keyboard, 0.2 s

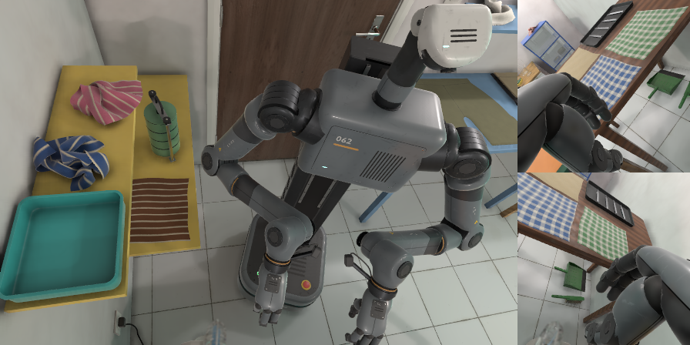R 146 851 175, -1 100 -4, -19 -4 -98, 40, tips 17 19 123, 26 75 124, 6 75 124, -13 40 66. L 362 851 131, -1 100 -4, 19 4 98, 38, tips 17 -19 123, 26 -74 125, 6 -73 125, -15 -74 121. Base. Camera 1026, 11 82 56, 99 -14 0

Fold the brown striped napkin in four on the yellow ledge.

R> x1 L> x1 B 0 0 -1.9
